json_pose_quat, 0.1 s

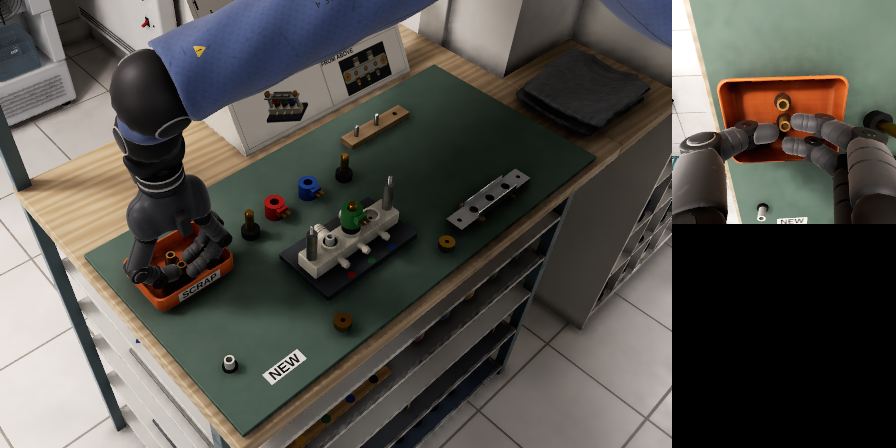R 860 191 24, -1 -3 -100, -18 -98 4, 7, tips 0 -17 158, 15 17 161, -15 8 158. Base. Camera 298 534 785, 44 -54 -72, -75 -66 4
{"arm": {"position": [0.860, 0.191, 0.024], "rotation": [0.018, 0.996, -0.091, -0.003], "gripper": 0.007, "thumb": [0.000, -0.017, 0.158], "index": [0.015, 0.017, 0.161], "middle": [-0.015, 0.008, 0.158]}, "base": [0.000, 0.000, 0.000]}

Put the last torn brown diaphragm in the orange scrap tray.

{"arm": {"position": [0.860, 0.192, 0.026], "gripper": 0.011, "thumb": [0.000, -0.019, 0.158], "index": [0.015, 0.017, 0.160], "middle": [-0.015, 0.014, 0.159]}}
